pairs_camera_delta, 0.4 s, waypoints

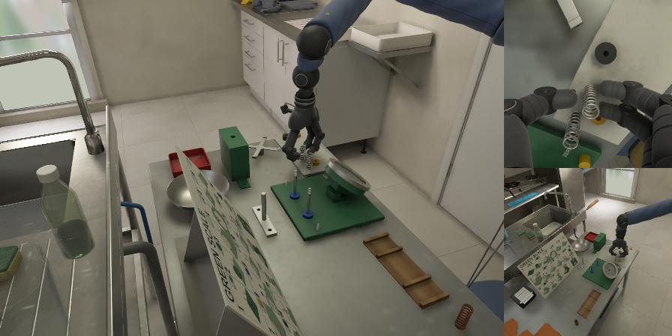R 160 -40 1173, 3 83 55, 73 -40 56, 24, tips 0 -24 158, 15 22 160, -15 23 161. Base. Camera 650, -3 -83 -55

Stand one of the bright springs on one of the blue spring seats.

position x=+0 y=+3 z=+1 rotation rx=+0.2 ry=+0.3 rz=-0.4 grip=+1 thumb thumb_x=+0 thumb_y=+0 thumb_z=+0 index index_x=+0 index_y=+0 index_z=+0 middle middle_x=+0 middle_y=-1 middle_z=+0 | base forward=+0 left=+0 turn_left=+0.0
